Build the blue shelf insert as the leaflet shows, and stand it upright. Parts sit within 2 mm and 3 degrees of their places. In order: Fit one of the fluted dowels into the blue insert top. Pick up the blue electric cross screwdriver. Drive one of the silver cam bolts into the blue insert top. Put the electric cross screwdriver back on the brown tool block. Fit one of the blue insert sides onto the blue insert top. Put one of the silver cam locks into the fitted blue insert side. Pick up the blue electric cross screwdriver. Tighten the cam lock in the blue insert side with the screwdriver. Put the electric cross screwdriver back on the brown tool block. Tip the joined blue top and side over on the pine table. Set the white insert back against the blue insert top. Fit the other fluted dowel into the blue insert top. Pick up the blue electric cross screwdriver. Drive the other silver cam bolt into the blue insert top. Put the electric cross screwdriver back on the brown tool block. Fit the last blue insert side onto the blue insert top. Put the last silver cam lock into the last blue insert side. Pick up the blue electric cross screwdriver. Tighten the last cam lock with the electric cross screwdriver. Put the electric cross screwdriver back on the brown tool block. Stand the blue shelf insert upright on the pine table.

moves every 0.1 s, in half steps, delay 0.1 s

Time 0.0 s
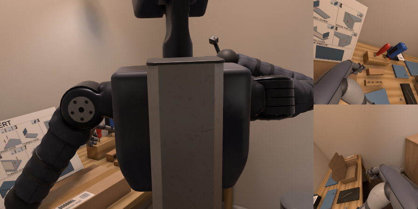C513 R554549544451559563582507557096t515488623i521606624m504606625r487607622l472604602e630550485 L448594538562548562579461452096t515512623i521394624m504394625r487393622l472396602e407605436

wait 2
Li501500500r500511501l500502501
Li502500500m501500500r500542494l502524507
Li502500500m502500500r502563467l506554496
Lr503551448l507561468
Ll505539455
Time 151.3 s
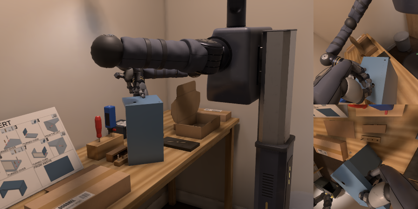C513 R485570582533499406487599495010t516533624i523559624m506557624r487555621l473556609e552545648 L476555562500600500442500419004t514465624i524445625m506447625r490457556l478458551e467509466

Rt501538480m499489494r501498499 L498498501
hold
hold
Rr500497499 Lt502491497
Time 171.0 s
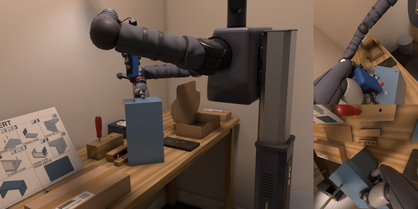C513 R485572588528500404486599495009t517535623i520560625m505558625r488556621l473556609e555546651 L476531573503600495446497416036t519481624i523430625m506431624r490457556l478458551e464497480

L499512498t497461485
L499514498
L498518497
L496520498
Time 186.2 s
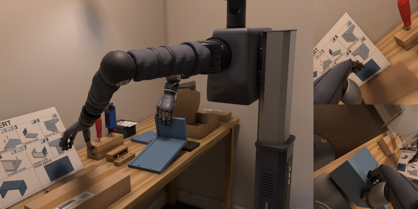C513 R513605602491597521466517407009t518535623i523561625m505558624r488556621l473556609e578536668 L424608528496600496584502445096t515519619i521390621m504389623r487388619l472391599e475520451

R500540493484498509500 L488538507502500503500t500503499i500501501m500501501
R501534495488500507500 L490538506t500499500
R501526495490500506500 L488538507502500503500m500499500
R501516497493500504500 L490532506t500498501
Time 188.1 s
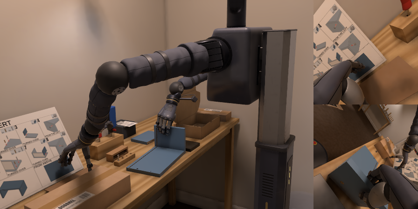C513 R512615600482598508466502406012t517533624i522561625m503559625r488557622l473555609e585546667 L420626530493600498583504444096t515516621i521391622m504390623r487389620l472392599e470527460

R503486498t500498499i501504499m499504499r500504500l500505500 L505544497
R507472496t499494500i501506500m500506500r500509500l499509500 L503532498
R511448496t499488500i500510500m500511500r500509500l500512501 L503524498
R513434495t499491501i499506501m500509501l500510501 L502520499502500499500
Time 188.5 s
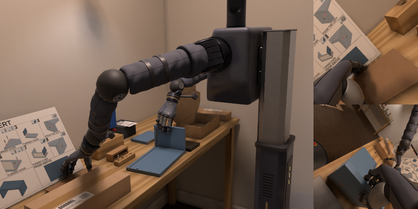C513 R513611600483598508466502406022t516529624i523567625m503564624r488563622l472563609e586544668 L421635529493600498583504444096t515516621i521391622m504390623r487389620l472392599e469533463

R508452498i498503501m501506501r499508500l500510500
Rt499499500
R500500500i499500500m501501500
hold
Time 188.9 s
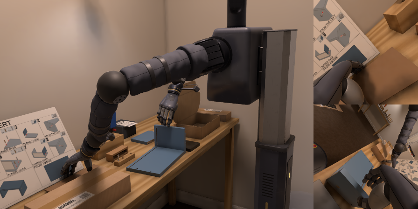C513 R514603599483598508466502406035t515521624i522572626m504572625r488572622l472574609e587540670 L422637530494600499583504444096t515517621i521391622m504390623r487389620l472392599e469535464

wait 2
Lt500491504i500509503m500509502r500509502l500507504
Lt500488504i500512503m500512502r500512502l500509506
Lt500487503m500511501l500509505
Lt501493502i500499500m500499500r500503500l500504502
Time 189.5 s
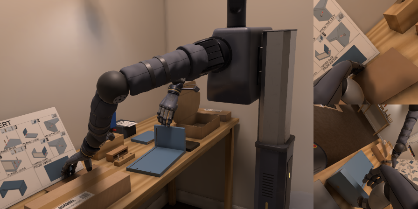C513 R514603599483598508466502406035t515522624i521572625m504572625r488573622l472575609e587540670 L422637530494600498583504444096t514515622i521398625m504397625r488397621l472397603e469534464

L499504498t501491503i500498501
Lm500497501l500499500
Lm500500501
Li500502501r500502501
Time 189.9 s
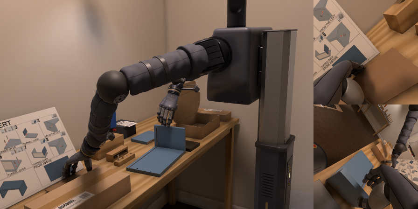C513 R515603599483598508466502406035t515522624i521572625m504572625r488573622l472575609e587540670 L422637529495600498583504444096t514513623i521396625m504396625r487398621l472401605e469534464

hold
hold
Lr500501500
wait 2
Rt500505500i500495500m500495500r500495500l500495500 L500492500
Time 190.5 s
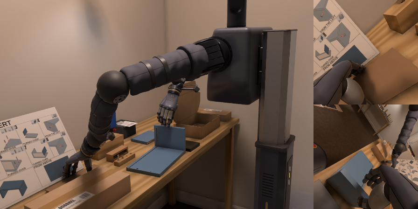C513 R515603599483598508466502406035t515522624i521572625m504572625r488573622l472575609e587540670 L422637530494600498583504444096t514513623i521396625m504397626r487398621l472401605e469534463

L500478500
Ri500495500m500495500r500495500l500495500 L500456500t500493502i500503501r500502501
Rt500499500i500499500m501500500r500497500 L504434500i500503501m500503500r500501500l500501501
Rt501507499i500495499m500498500 L505416501501498497500t500497501m500502500e508452474
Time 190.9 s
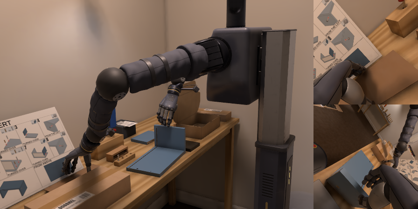C513 R514603599483598508466502406026t515526624i521567626m504567625r488568622l472570609e587540670 L422630530494600499583504444093t515506625i521399626m504397626r487399622l472401605e470532461

R502496499498502501500t500501500i500499500m500499500 L506406506500496496500e507446477
R501488495494510501500t500506499i500496499m500498499 L506422510499496494500t500498499i500501499m500504499r500503500e508460482
R500490496494508501500t499497501i500502500m500499500 L506462506t500499499
Rt500499501 Li500503499m500504500
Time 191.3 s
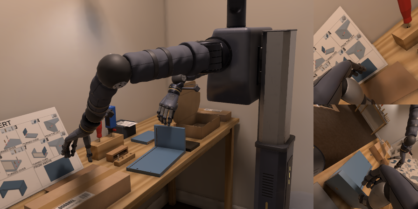C513 R515602598482598506463499407020t515530623i521564625m504566625r488566622l472569609e588541670 L423613531497600498584502446087t515503625i521401626m504401625r487401621l472402606e472522456

R500500500t500498501m500500501 Lt500498500i500502500
Lt500501500
Lt500501500
Lt500503500i500499500m500498500r500498500l500499500
L497508499t500510498i500490498m500490499r500492500l500493496
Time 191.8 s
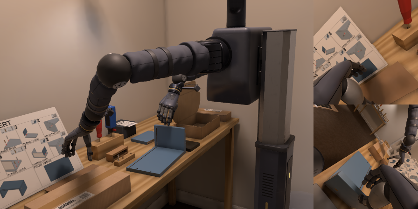C513 R514602598482598506463499407023t515528625i521566625m504566626r488566622l472569609e588541670 L423613531497600498584501446085t515503625i521403625m504403625r487403622l472402606e472522456

L494522497499502503500t500512497i500488497m500487498r500488498l500491495
L491532496498502504500r500490498
L489534497498500504500t500505498i500496498r500494498l500494496
L492536498499500503500
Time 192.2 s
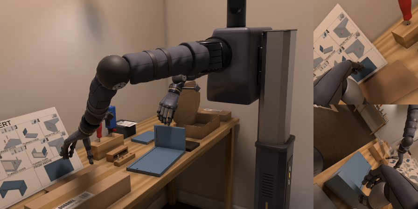C513 R514602598482598506463499407023t515528625i521566625m504566626r488566622l472569609e588541670 L422617530496600497584502446096t515514622i521392623m504391624r487392620l472394601e471523457

L495540499499502503500l500498499
L496546498
L499548498
L502546499l499500500
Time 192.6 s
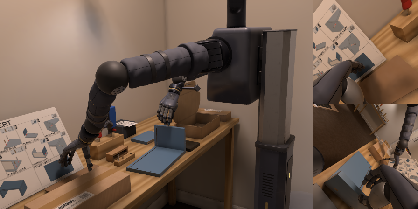C513 R515601598482598506463499407023t515528625i521566625m504566626r488566622l472569609e588541670 L421626530494600496583503445096t515516621i521391622m504390624r487389619l472392600e470528461

L503542501l500501500
L502536499
L502526499e497514511
L502516499e499504505
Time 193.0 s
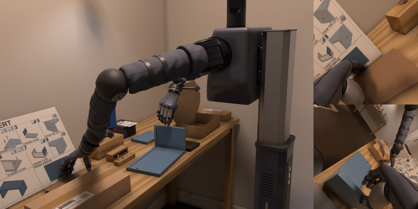C513 R514602598482598506463499407023t515528625i521566625m504566626r488566622l472569609e588541670 L421635530494600496583503445096t515516621i521391622m504390624r487389619l472393600e469533464

Le499502503
hold
Lt500499500
Lt500498501m500502501r500501501l500502502
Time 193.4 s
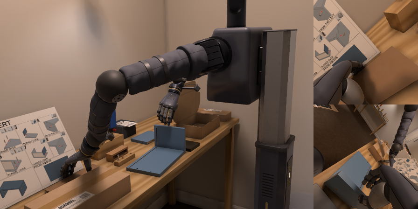C513 R515602598482598506463499407023t515528625i521566625m504566626r488566622l472569609e588540670 L421637530494600496583503445096t515517621i521391622m504390624r487389619l472393599e468534465

Lt500489504i500508504m500510502r500510502l500508505
Lt500488503i500510503m500512501r500512502l500509506
Lt500488503i500511503m500511501r500510501
Lt501496501i499500500m500497500r500502501l500501500
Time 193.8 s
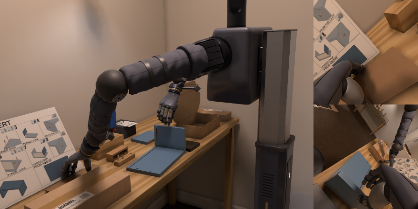C513 R515601598482598506463499407023t515528625i521566625m504566626r488566622l472569609e588540670 L421637530494600496583503445096t514513622i521397625m504399625r487399621l472400605e468534465

Lt501491503i500499500m500495501r500499500
Ll500498499
Li500502501m500500501l500499500
Lm500502500r500502501
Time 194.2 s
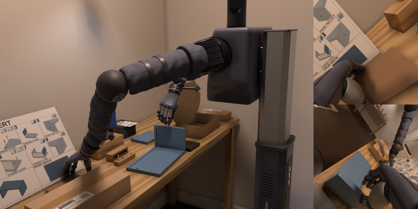C513 R515601598482598506463499407023t515528625i521566625m504566626r488566622l472569609e588540670 L421637530494600496583503445096t515512623i521395624m504395626r487397621l472399604e469534465

hold
L499502498
hold
Lt500492502r501501500
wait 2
L500500500
L500498500
L500496500
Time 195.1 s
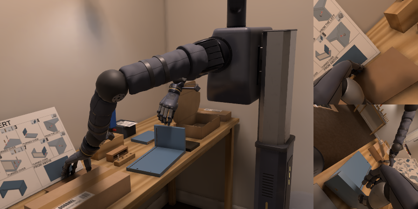C513 R515601598482598506463499407023t515528625i521566625m504566626r488566622l472569609e588540670 L421636529494600496583503445096t515512623i521396625m504397625r488397622l472400605e469534465

L498492501
L498486501
L500482500t499493502i501502501
L500480500t498491502i501505501m500505500l500503501
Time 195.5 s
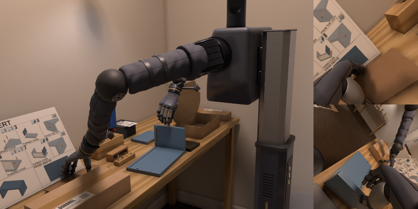C513 R514602598482598506463499407023t515528625i521566625m504566626r488566622l472569609e588540670 L421635530494600496583503445096t515510624i521396625m504396625r488398622l472400605e469533464

L502482499t500494502i500504501m500503500
L500480500t501496501m500503500
L500482500t501502499i500501499m500503500r499503500l500494497
L500490500t501503499i500499500m500501500r499504500l500499500
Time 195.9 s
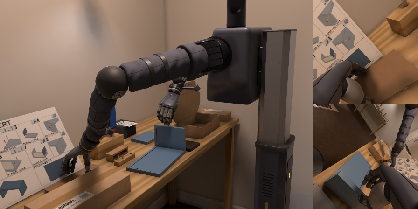C513 R514602598482598506463499407023t515528625i521566625m504566626r488566622l472569609e588540670 L421631530494600496583503445086t514501626i521401626m504400625r488398622l472403606e469530462

Lt500498500i500501500m500501500
Lt500502500i500500499r500502500l500498499
Li500500499r501500500l500498499
L498502501502500499500t500506498i500495498m500496499r500496500l500496498
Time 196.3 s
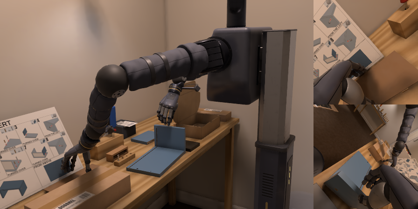C513 R514602598482598506463499407023t515528625i521566625m504566626r488566622l472569609e588540670 L421629529494600496583503445085t515502625i521403626m504402625r487402622l472401605e469530462

L497504499505500497500t500509497i500491498m500491499r500490499l500495497
L496504500505500497500t500511496i500490497m500489498r500488498l500494496
L496504500505498497500l500496497
L497504502505498497500l500496497
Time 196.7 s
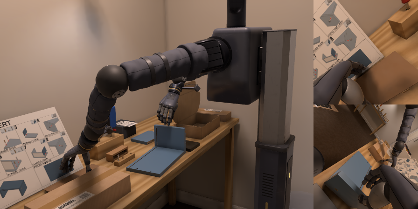C513 R514602598482598506463499407023t515528625i521566625m504566626r488566622l472569609e588540670 L420630530496600499584503445096t515511623i521394623m504393624r487393621l472395602e469530462

L497506499503500498500t500502499l500498498
L500514500i500499500
L502520499
L502520499l500498499
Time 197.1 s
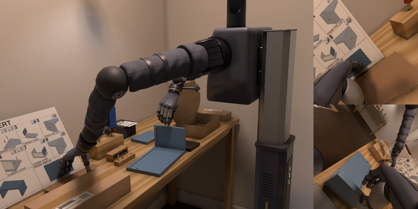C513 R515602598482598506463499407023t515528625i521566625m504566626r488566622l472569609e588540670 L420632530497600501584503445096t515516621i521390622m504390623r488390620l473395602e469531462

L502518499
L502516499
L502514499l499497498
hold
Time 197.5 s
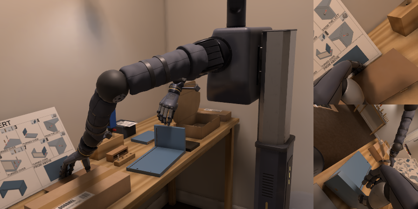C513 R514602598482598506463499407023t515528625i521566625m504566626r488566622l472569609e588540670 L420636530497600502584503445096t515516621i521390622m504390623r488390620l473394601e469534463

hold
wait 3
L502502499
hold
hold
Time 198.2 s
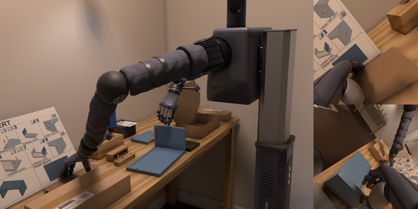C513 R515602598482598506463499407023t515528625i521566625m504566626r488566622l472569609e588540670 L421637530497600501584503445096t515516621i521390622m504390623r488390620l472392600e469535464

L499502498t501499501i500502501m500501501r500502501l500502501
Lt501491504i500511503m500510502r500510502l500506504
Lt500489504i500513503m500512502r500512502
Lt500488503i500499500m500512501r500507501l500504503
Lt500494502i500496500m500497500r500499500l500499500
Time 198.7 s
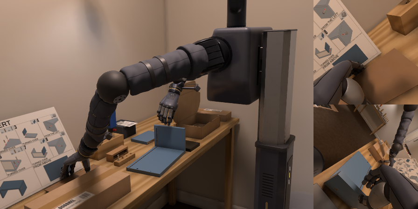C513 R515601598482598506463499407023t515528625i521566625m504566626r488566622l472569609e588540670 L420637529497600501584503445096t515514622i521399625m504397625r488399622l472398604e469534464

Lt500487503i500502501m500496500
Lt500479504i499509502m500498500r500501501l500498499
L500504500m500503501r500503501
L498504501500500500500t500475504i499513503m500511501r500504501l500503502
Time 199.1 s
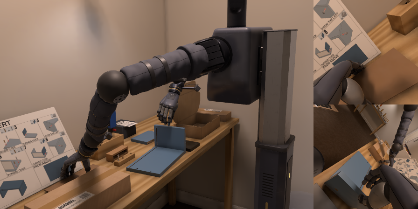C513 R515601598482598506463499407023t515528625i521566625m504566626r488566622l472569609e588540670 L421637529498600501584503446096t515510623i521396624m504395625r487396622l472398603e469534463

Li500514504l500505503
L497504499
Li500514503m500508501
hold
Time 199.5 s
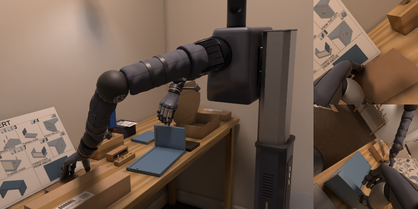C513 R515602598482598506463499407023t515528625i521566625m504566626r488566622l472569609e588541670 L421636529498600501584503446096t515510624i521396625m504397625r487397622l472403606e469534464

hold
L499500498
L499498498
L500494500
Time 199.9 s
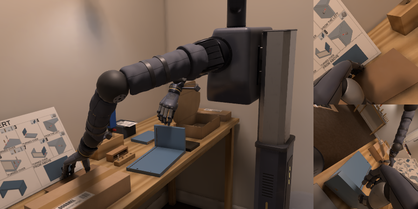C513 R515602598482598506463499407023t515528625i521566625m504566626r488566622l472569609e588541670 L421636529498600501584502446096t515510624i521397625m504397625r487397622l472404607e469534463

L500490500
L500486500
L501484502
L501480502
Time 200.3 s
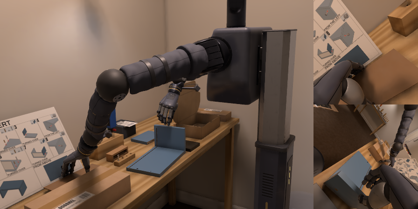C513 R514601598482598506463499407023t515528625i521566625m504566626r488566622l472569609e588540670 L421634529498600501584503446096t515510624i521397625m504398625r487397622l472404607e469533463

L500478500
L500478500
L500478500
L500486500
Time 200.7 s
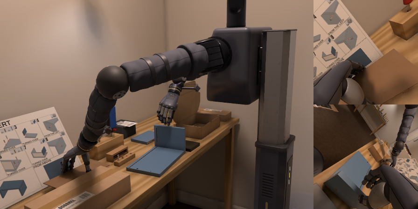C513 R514601598482598506463499407023t515528625i521566625m504566626r488566622l472569609e588540670 L420630529498600501584503446096t515510624i521397625m504398625r487397622l472404607e470531461

hold
hold
Lt501490500i500505500m500503500l500498499
Lt500515497i500494498m500499499r500502499
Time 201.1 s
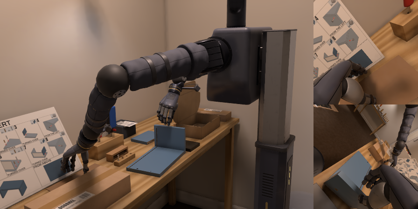C513 R514602598482598506463499407023t515528625i521566625m504566626r488566622l472569609e588540670 L421629529498600501584503446065t515487627i521410628m504404626r487400622l472404607e470530460

Lt500512499i500493499m500500499r500503499
L500500500499500498500t499514498i500494499m500503500r500501499l500503501
L494502501495502491500t500497498i500508499m500512500r500508500l500511503
L487504505491502484500i500508499m500512500r500512500l500512502
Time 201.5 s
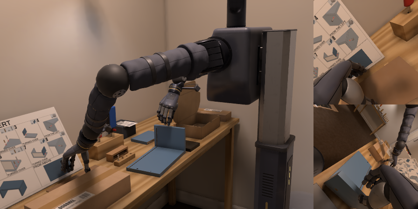C513 R515601598482598506463499407023t515528625i521566625m504566626r488566622l472569609e588540670 L421629529499600501584501446079t515499626i521405626m504407625r487402621l473407608e470529460

L483504507487502482500t500493499i500508499m500512500r500512500l499504500
L484504505487504482500t500496500i500509500m500505500r500511500e479484543
L486504504487504482500t500495500i500505500m500503500r500505500l499501499e484496537
L488504503487502482500t500495500i500505500m500501500r500504500l500503500e487510533
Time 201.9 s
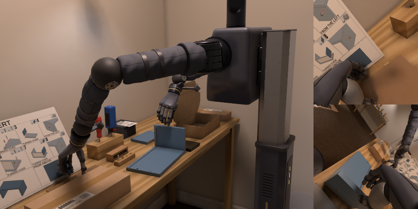C513 R514602598482598506463499407023t515528625i521566625m504566626r488566622l472569609e588541670 L418630530512599492582485444058t515491624i521417626m504419625r487418622l472415609e465525469

L487504505487504482500t500495500e490512531
L489506504487504482500t500493500i500505500m500503500e490516534
L493510504493502488500t501483498i500510499m500505499
L498514501t499500500i501500500m500499500
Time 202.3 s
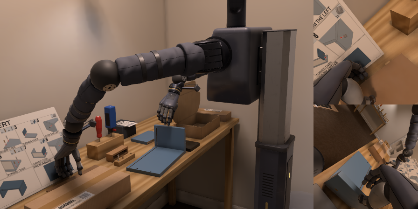C513 R514601598482598506463499407023t515528625i521566625m504566626r488566622l472569609e588540670 L415631531524595482577470444047t515484624i521422625m504422625r487420622l472418609e463527476

L502514499t500505500i500497500m500498500
L503512498
L509508495i500498500
L514504492
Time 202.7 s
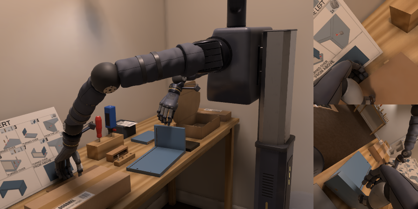C513 R515601598482598506463499407023t515528625i521566625m504566626r488566622l472569609e588540670 L416634530525595482577470444049t515485624i521421625m504421625r487420622l472418609e463529478

L517502490e507504480
L518502487e509504476
L517500485e507500480
L516496488499500498500
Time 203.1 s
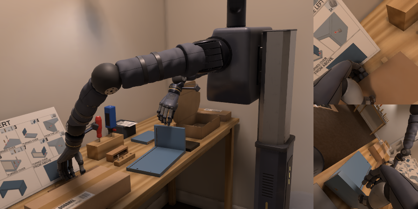C513 R515602598482598506463499407023t515528625i521566625m504566626r488566622l472569609e588540670 L419634528525595483577470444050t515486624i521420625m504421625r487420622l472418609e464530474

L512490493498500497500
L507482496498500497500
L507480496496500498500
L506480494i500502500m500502500
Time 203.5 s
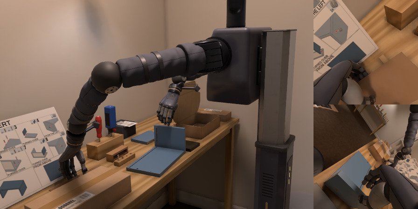C513 R514602598482598506463499407023t515528625i521566625m504566626r488566622l472569609e588541670 L421631527526595481577468445051t515486624i521419625m504419625r487420622l472418609e465528472

L506482494498500497500
L507482496
L507484496499500498500i500502500
L509484495498500497500
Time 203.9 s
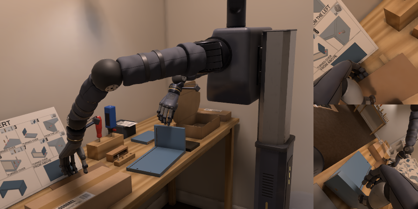C513 R514602598482598506463499407023t515528625i521566625m504566626r488566622l472569609e588541670 L422627526528594480576466445051t515486624i521421625m504420625r487420622l472418609e465526470

L510484494
L510484494499500498500
L512486493499500498500i500499500
L509488492498500497500
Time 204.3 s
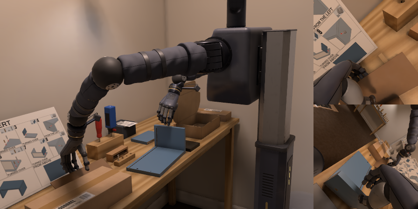C513 R514602598482598506463499407023t515528625i521566625m504566626r488566622l472569609e588541670 L425624524529593479576464445050t515486624i521421625m504421625r487420622l472418609e466525467

L507492496
Lm500499500
hold
hold
L502500499502506499500t500495500i500505500m500505500r500505500l500505500
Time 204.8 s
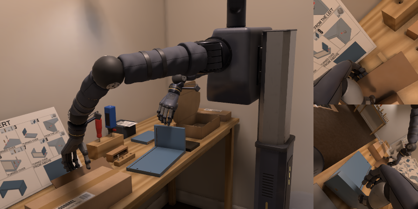C513 R514602598482598506463499407023t515528625i521566625m504566626r488566622l472569609e588541670 L426623524531593478575462446050t515486624i521421625m504421625r487420622l472418609e467524465

L505500497503510501500
L507500496504512500500i500505500m500505500r500505500l500505500
L507498496504512500500t500496500i500505500m500505500r500505500l500505500
L507498496504512500500i500505500m500505500r500505500l500505500
